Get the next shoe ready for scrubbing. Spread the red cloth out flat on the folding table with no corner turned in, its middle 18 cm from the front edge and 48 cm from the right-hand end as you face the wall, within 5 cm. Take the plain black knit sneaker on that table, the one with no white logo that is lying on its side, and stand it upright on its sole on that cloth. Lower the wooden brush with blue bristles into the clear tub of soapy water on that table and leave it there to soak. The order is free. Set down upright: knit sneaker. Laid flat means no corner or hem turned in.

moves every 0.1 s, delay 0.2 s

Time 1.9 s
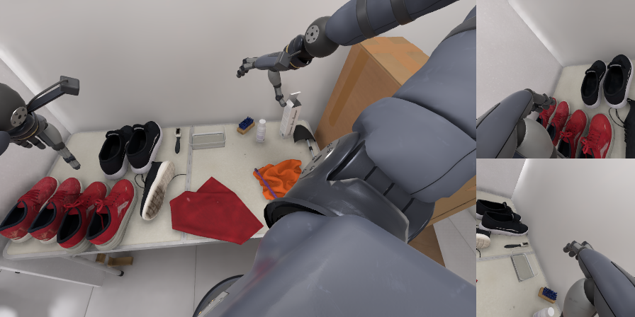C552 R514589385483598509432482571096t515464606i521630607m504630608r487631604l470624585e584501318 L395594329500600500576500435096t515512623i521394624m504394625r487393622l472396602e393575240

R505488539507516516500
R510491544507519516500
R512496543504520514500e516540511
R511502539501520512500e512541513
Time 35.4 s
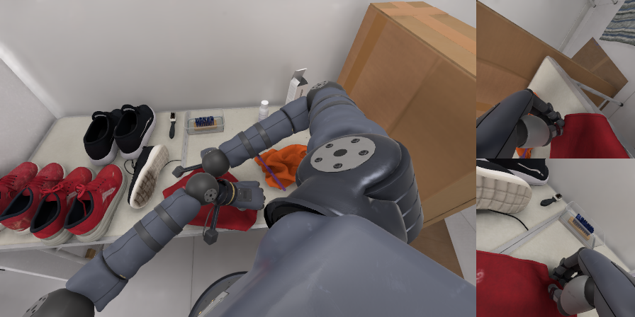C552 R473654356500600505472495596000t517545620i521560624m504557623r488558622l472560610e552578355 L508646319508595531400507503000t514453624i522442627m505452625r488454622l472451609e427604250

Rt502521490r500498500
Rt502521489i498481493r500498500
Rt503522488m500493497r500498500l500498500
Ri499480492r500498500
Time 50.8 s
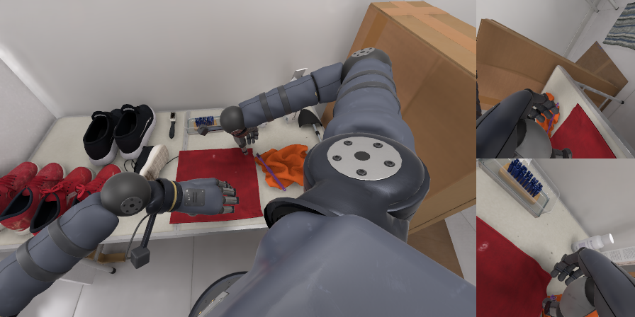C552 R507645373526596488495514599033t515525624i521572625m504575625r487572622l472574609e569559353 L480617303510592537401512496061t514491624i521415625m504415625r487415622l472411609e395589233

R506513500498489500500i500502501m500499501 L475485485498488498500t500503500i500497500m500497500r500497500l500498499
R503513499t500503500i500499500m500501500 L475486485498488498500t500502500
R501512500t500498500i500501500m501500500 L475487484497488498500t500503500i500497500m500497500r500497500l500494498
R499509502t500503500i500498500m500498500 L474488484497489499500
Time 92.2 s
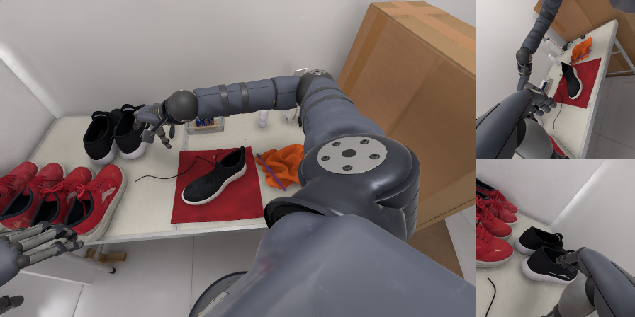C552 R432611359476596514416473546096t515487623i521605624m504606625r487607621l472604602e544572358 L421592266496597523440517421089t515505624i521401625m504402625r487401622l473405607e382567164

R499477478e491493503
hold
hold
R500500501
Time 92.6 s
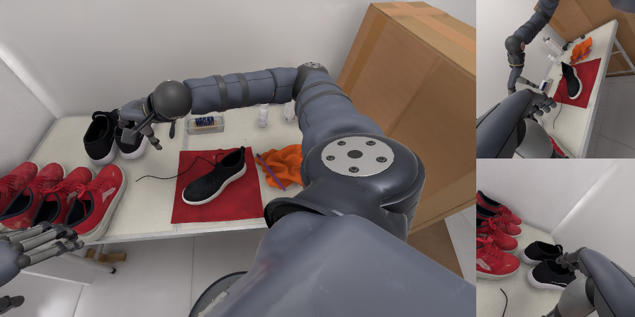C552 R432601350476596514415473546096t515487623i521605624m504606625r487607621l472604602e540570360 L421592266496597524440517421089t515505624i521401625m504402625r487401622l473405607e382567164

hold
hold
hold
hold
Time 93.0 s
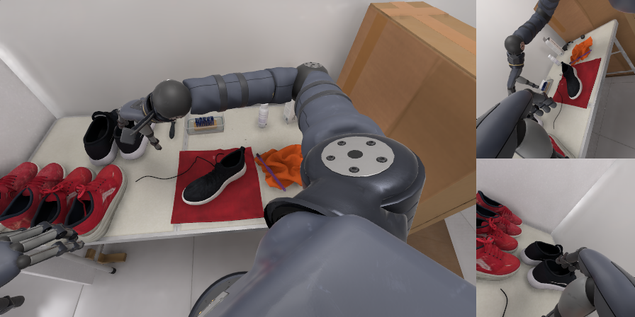C552 R432601350477596513415473546096t515487623i521605624m504606625r487607621l472604602e540569360 L421592266496597523440517421089t515505624i521401625m504402625r487401622l473405607e382567164

hold
hold
hold
hold
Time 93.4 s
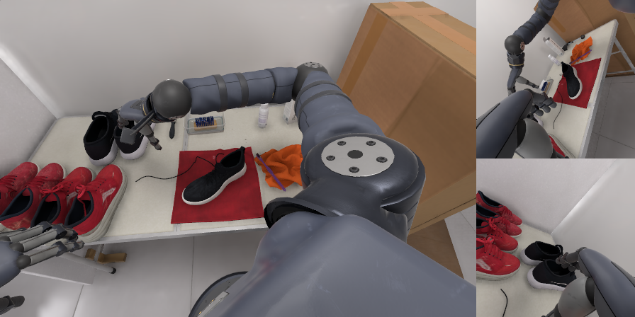C552 R432601350477596513415473546096t515487623i521605624m504606625r487607621l472604602e540569360 L421592266496597523440517421089t515505624i521401625m504402625r487401622l473405607e382567164

hold
hold
hold
hold
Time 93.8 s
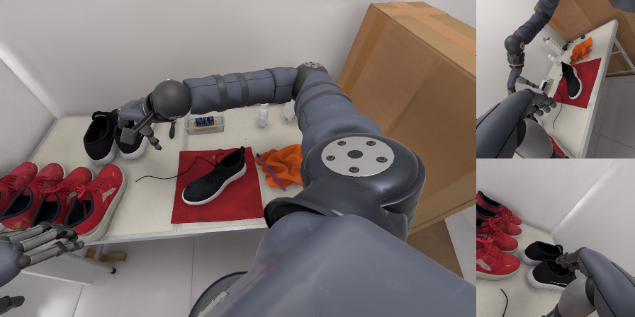C552 R432601350477596513415473546096t515487623i521605624m504606625r487607621l472604602e540569360 L421592266496597523440517421089t515505624i521401625m504402625r487401622l473405607e382567164

done
